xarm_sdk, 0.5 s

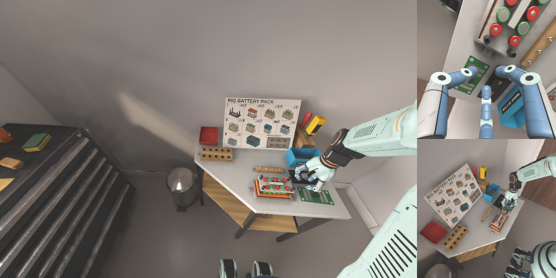R 371 -188 114, 2 1 -100, 100 -4 2, 35, tips 0 -25 147, 22 13 147, -22 12 147. Base. Camera 54 215 682, 69 5 -72, 7 -100 0
arm.set_servo_cartesian([371.3, -188.1, 114.2, 178.7, -0.6, 87.7])
arm.set_gripper_position(207)
arm.move_thumb(0.0, -25.2, 146.8)
arm.move_index(22.1, 12.8, 146.8)
arm.move_middle(-21.9, 12.5, 146.5)
base.move(0.0, 0.0, 0.0)

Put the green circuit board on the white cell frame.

arm.set_servo_cartesian([369.6, -268.1, 68.8, 179.5, -0.1, 86.2])
arm.set_gripper_position(205)
arm.move_thumb(0.0, -25.3, 146.7)
arm.move_index(21.6, 12.7, 146.7)
arm.move_middle(-21.6, 12.8, 146.5)
